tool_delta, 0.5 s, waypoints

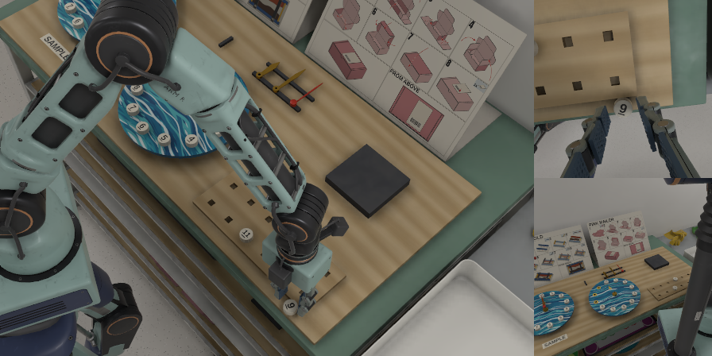R 45 1128 519, -1 100 0, 76 1 -65, 38. Base. Camera 1192, 0 83 56, 100 0 0

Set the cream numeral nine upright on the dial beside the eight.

R496499519 B500500500
